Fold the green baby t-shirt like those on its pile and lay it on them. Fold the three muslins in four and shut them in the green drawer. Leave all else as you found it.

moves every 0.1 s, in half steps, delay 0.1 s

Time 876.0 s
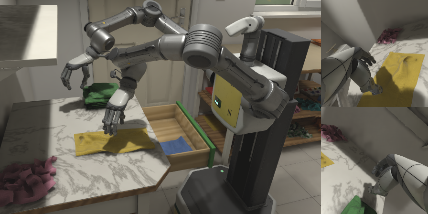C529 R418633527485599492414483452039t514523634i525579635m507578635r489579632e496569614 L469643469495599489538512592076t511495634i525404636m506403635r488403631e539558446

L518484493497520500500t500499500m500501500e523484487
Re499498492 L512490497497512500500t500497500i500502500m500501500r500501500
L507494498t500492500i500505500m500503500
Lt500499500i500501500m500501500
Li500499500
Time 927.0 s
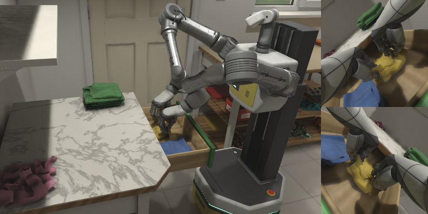C529 R512683549487599490423484438000t518545633i526560636m506562635r489556632e522572626 L519683527484599500599516502000t517456635i524443636m506445636r488448632e576580466

R493468500493502510500t501515494 L494468498499500512500t502479491i498516494
R493468500493502510500t501515494 L492468497500500513500t502479491
R493466500493500510500t501515494 L492466497500498513500t502478491
R491466498493500510500t501515494e506488509 L492468497500498510500t502478491e508486499
R491468498493502510500t501515494 L490468497499500512500t502478491i495514494e508486499
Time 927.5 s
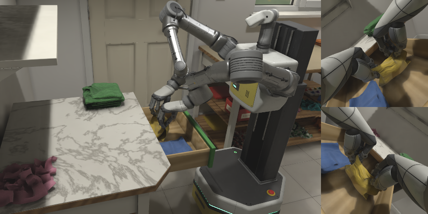C529 R509674548479596483424473440000t518545633i526560636m506562635r489556632e523569630 L517675526474597499596526503000t517457635i527444636m507445636r488448632e579577464

R491470498493504510500t501515494 L491468496499500512500t502478491
R491470498493504510500t501515494 L491470496499498512500t502478491
R490470497493502510500t501515494 L490470497500498510500t502478491
R488470499493502510500t501515494 L490470497499498512500t502479491
R487470497494504508500t501515494 L488470496499498512500t502479491
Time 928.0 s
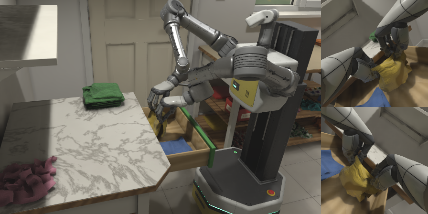C529 R506667547472593478425464444000t518545633i526560636m506562635r489556632e524568632 L513668525466594499594534503000t517456635i526444636m507445636r488448632e581575464

R485470496494504508500t501515494 L488472496499498512500t502479492
R486472495493504510500t501515494 L486472495501498511500t502479492
R488474496494502511500t501515494 L486472495501498511500t502478492
R488474496494502511500t501515494 L486474495499498512500t502478492
R487476497494502508500t501515494 L488478496497498510500t502479491
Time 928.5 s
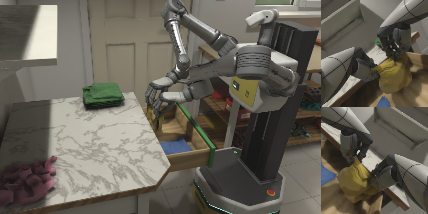C529 R502660546464590475427456448000t518545633i526560636m506562635r489556632e525567633 L509660524457590498590544505000t517456635i526443636m507445636r488448632e583574462

R487478497495504506500t501515494 L488480496498498509500t502479491
R487480497495502506500t501515494 L488480496500498507500t502479491
R488480496496502505500t501515494 L488480496500498507500t502479491
R490482497496502505500t501515494e502496497 L488482496500498507500t502479491e500494503
R490484497496502505500t501515494 L490484497t502479492
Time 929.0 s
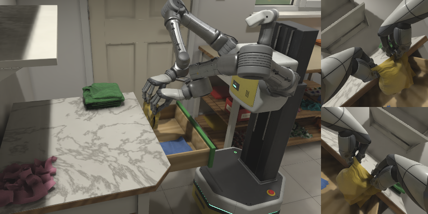C529 R498655544459587472428450452000t518545633i526560636m506562635r489556632e525566635 L505655523450587496586550506000t517456634i526443636m507445635r488448632e584573462

R491488498496500505500t501515494 L491486498499498504500t502479492
R493490500498500503500t501515494 L494490498499500504500t502479492
R496492499t501515494 L496494499t502479492
R498494499499502502500t501515494 L498496499500500503500t502479491
Rt501515494 Lt502479491
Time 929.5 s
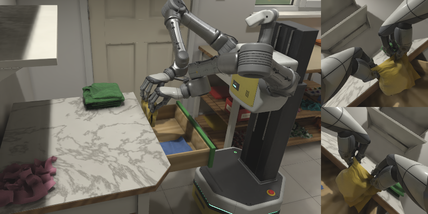C529 R496653544456585470429447453000t518545633i526560636m506562635r489556632e526565635 L503653522448585496585552506000t517456635i526443636m507445635r488448632e584572462

Rt501515494 Lt502479491
Rt501515494 Lt502479492
Rt501515494 Lt502479492
Rt501515494 Lt502479492
Rt501515494 Lt502479492
Rt501515494 Lt502479492
Rt501515494 Lt502479492
R502500501t501515494 Lt502479491
R500502500t501515494 L500500500t502479491
R497504500502498501500t501515494 L497502500t502479491
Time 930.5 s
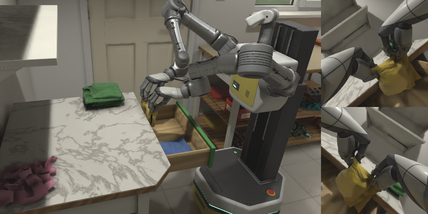C529 R496653544456585470429447454000t518545633i526560636m506562635r489556632e526565634 L503653522447585496584553507000t517456635i526443636m507445635r488448632e584573462

R496506499t501515494 L497506500t502479492
R497510500t501515494 L497508500t502479492
R500512500t501515494 L498510499t502479492
R502512501t501515494 L503510500t502479492
R506510502t501515494 L506510502t502479492
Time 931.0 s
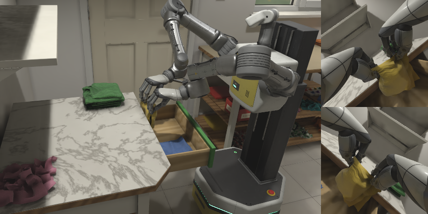C529 R495655543456585471430447453000t518545633i526559636m506562635r489556632e525567634 L502655522447585496585553507000t517456635i526443636m507445635r488448632e583574462

R510510503t501515494 L511510506t502479492
R514510505t501515494 L514510505t502479491
R514510505t501515494 L515508504t502479491
R516508505t501515494 L515508504t502479491
R516508505t501515494 L515508507t502479492
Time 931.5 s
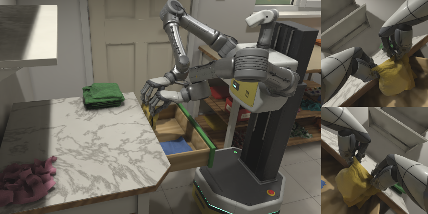C529 R497658544456585470430447453000t518545633i526559636m506562635r489556632e523569633 L505658522447585496584553507000t517456634i526444636m507445635r488448632e581577462

R516506505t501515494 L517508508t502479492
R515506507t501515494 L518506506t502479492
R515506507t501515494 L516506505t502479492
R512508504t501515494 L512506504t502479492
R508508503t501515494 L506508505t502479492
